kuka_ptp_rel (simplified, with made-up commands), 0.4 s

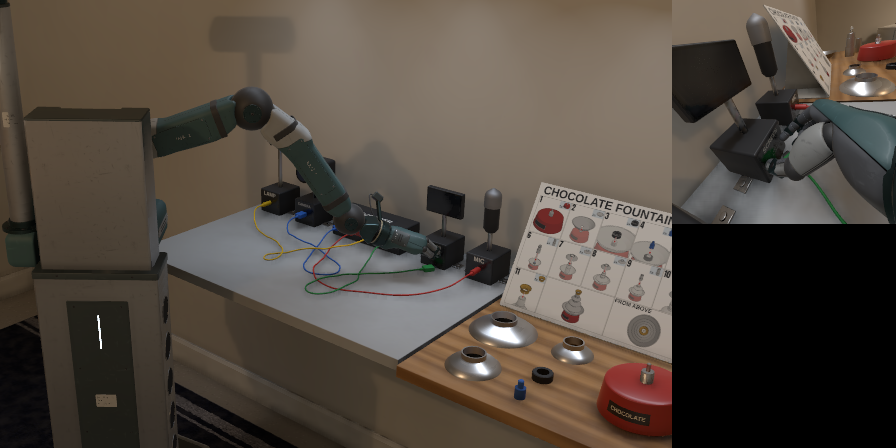R joints 83 63 84 -29 66, 191 -741 48, 62 -52 -59, -64 -77 1, 22, tips 15 21 124, 15 73 126, 7 44 74. Torso joints 602. Base. Camera -1898 -507 946, 93 0 -37, 0 -100 1

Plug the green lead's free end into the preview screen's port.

PTP_REL {A1 0.94, A2 0.65, A3 0.98, A4 -1.54, A5 -0.87}
GRIP(24.7)
SET_thumb({thumb_x 0.0, thumb_y -2.1, thumb_z 0.4})
SET_index({index_x 0.3, index_y 2.3, index_z -0.3})
